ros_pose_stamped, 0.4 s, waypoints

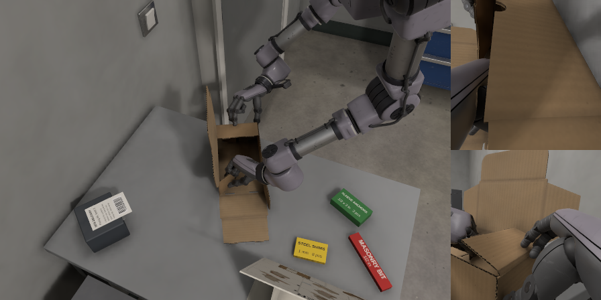R 233 -128 74, 36 65 -67, 86 5 51, 63, tips 15 0 124, 24 83 125, 5 72 119, -11 41 64, -27 38 58. L 318 52 24, 67 -1 -74, -12 99 -12, 0, tips 11 -38 124, 21 -53 126, 5 -49 124, -12 -44 55, -28 -41 51. Base. Camera 424 706 1012, -9 -62 -78, -98 21 -5
right_pose: {position: {x: 0.2335, y: -0.1277, z: 0.0743}, orientation: {x: -0.560, y: -0.723, z: -0.400, w: 0.064}}
right_gripper: {position: 0.0626}
right_thumb: {thumb_x: 0.0153, thumb_y: 0.0003, thumb_z: 0.1244}
right_index: {index_x: 0.0238, index_y: 0.0835, index_z: 0.1253}
right_middle: {middle_x: 0.0050, middle_y: 0.0723, middle_z: 0.1194}
right_ring: {ring_x: -0.0114, ring_y: 0.0406, ring_z: 0.0638}
right_little: {little_x: -0.0272, little_y: 0.0381, little_z: 0.0577}
left_pose: {position: {x: 0.3179, y: 0.0520, z: 0.0237}, orientation: {x: -0.079, y: 0.929, z: -0.033, w: 0.359}}
left_gripper: {position: 0.0000}
left_thumb: {thumb_x: 0.0111, thumb_y: -0.0380, thumb_z: 0.1238}
left_index: {index_x: 0.0209, index_y: -0.0528, index_z: 0.1257}
left_middle: {middle_x: 0.0050, middle_y: -0.0489, middle_z: 0.1238}
left_ring: {ring_x: -0.0118, ring_y: -0.0435, ring_z: 0.0552}
left_little: {little_x: -0.0278, little_y: -0.0406, little_z: 0.0506}
base: {forward: 0.0000, left: 0.0000, turn_left: 0.000}

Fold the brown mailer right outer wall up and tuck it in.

right_pose: {position: {x: 0.2372, y: -0.1118, z: 0.0614}, orientation: {x: -0.532, y: -0.783, z: -0.301, w: 0.116}}
right_gripper: {position: 0.0760}
right_thumb: {thumb_x: 0.0153, thumb_y: 0.0029, thumb_z: 0.1244}
right_index: {index_x: 0.0243, index_y: 0.0930, index_z: 0.1253}
right_middle: {middle_x: 0.0050, middle_y: 0.0970, middle_z: 0.1252}
right_ring: {ring_x: -0.0114, ring_y: 0.0397, ring_z: 0.0658}
right_little: {little_x: -0.0272, little_y: 0.0371, little_z: 0.0597}
left_pose: {position: {x: 0.3115, y: 0.0504, z: 0.0086}, orientation: {x: -0.072, y: 0.932, z: -0.040, w: 0.352}}
left_gripper: {position: 0.0004}
left_thumb: {thumb_x: 0.0206, thumb_y: -0.0759, thumb_z: 0.1039}
left_index: {index_x: 0.0189, index_y: -0.0330, index_z: 0.1163}
left_middle: {middle_x: 0.0050, middle_y: -0.0338, middle_z: 0.1139}
left_ring: {ring_x: -0.0116, ring_y: -0.0425, ring_z: 0.0561}
left_little: {little_x: -0.0274, little_y: -0.0397, little_z: 0.0514}
base: {forward: 0.0003, left: 0.0000, turn_left: 0.000}
